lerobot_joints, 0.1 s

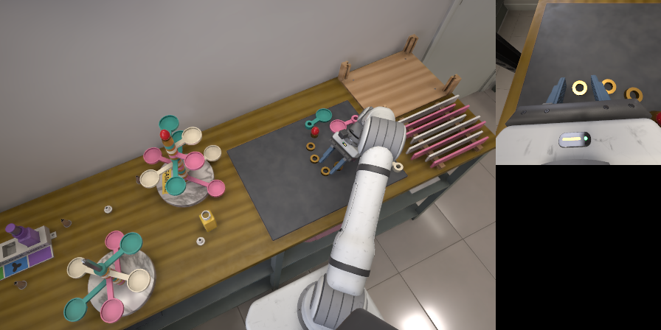R joints 44 61 79 26 79 23, 493 -280 61, -12 70 -71, 99 17 0, 48. Torso joints 611. Base. Camera 33 199 1193, 46 -17 -87, -42 -91 -5
{"j1.pos": 43.5, "j2.pos": 61.2, "j3.pos": 79.4, "j4.pos": 25.6, "j5.pos": 79.2, "j6.pos": 22.7, "grip.pos": 44, "t1.pos": 611.2, "forward.pos": 0.0, "left.pos": 0.0, "turn_left.pos": 0.0}

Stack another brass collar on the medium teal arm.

{"j1.pos": 43.5, "j2.pos": 62.0, "j3.pos": 79.0, "j4.pos": 25.7, "j5.pos": 78.9, "j6.pos": 22.5, "grip.pos": 44, "t1.pos": 611.1, "forward.pos": 0.0, "left.pos": 0.0, "turn_left.pos": 0.0}
